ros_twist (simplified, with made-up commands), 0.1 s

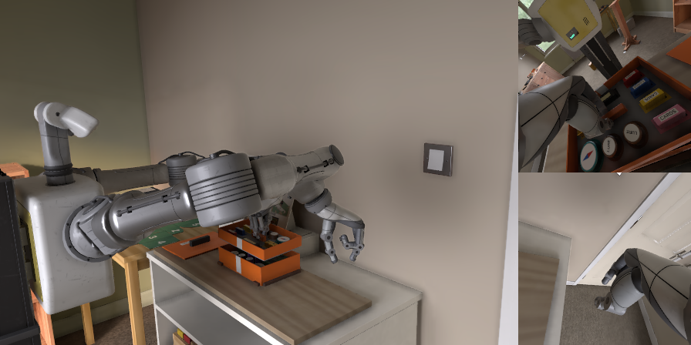R 549 -480 235, 0 0 -100, 87 -49 0, 16, tips 15 28 134, 16 74 135, 7 47 81, -11 44 71. L 649 -26 142, 0 -1 -100, 100 6 0, 1, tips 16 -38 134, 18 -61 135, 7 -49 68, -11 -47 60. Base. Camera -212 -1167 665, 59 78 -21, 79 -61 -4

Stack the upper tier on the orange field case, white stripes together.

right_twist: {linear: {x: 0.000, y: 0.000, z: 0.000}, angular: {x: 0.00, y: 0.00, z: 0.00}}
right_gripper: {position: 0.017}
right_thumb: {thumb_x: 0.000, thumb_y: 0.000, thumb_z: 0.000}
right_index: {index_x: 0.000, index_y: 0.000, index_z: 0.000}
right_middle: {middle_x: 0.000, middle_y: 0.000, middle_z: 0.000}
right_ring: {ring_x: 0.000, ring_y: 0.000, ring_z: 0.000}
left_twist: {linear: {x: 0.002, y: 0.015, z: -0.027}, angular: {x: 0.02, y: 0.02, z: -0.11}}
left_gripper: {position: 0.000}
left_thumb: {thumb_x: 0.000, thumb_y: 0.000, thumb_z: 0.000}
left_index: {index_x: 0.000, index_y: 0.000, index_z: 0.000}
left_middle: {middle_x: 0.000, middle_y: 0.000, middle_z: 0.000}
left_ring: {ring_x: 0.000, ring_y: 0.000, ring_z: 0.000}
cmd_vel: {linear: {x: 0.000, y: 0.000}, angular: {z: 0.00}}
